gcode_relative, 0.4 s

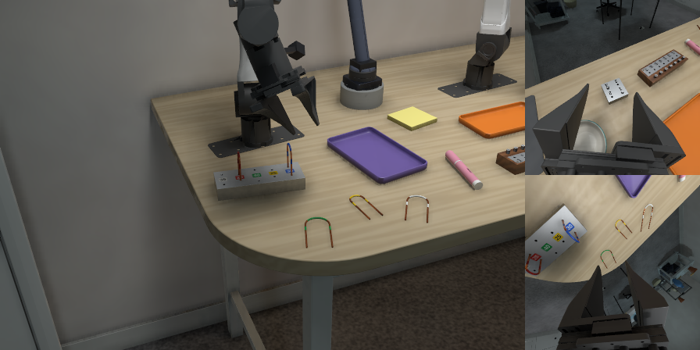R 293 -313 142, 44 20 -88, 49 76 42, 41. L 382 312 82, 72 -50 -48, -64 -74 -20, 75. Camera 1068 -732 571, -79 34 -51, 42 91 -4

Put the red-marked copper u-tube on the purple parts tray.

T1 G91 G1 X-36.0 Y-22.9 Z2.4 A-16.0 B10.7 C26.2 S40.9
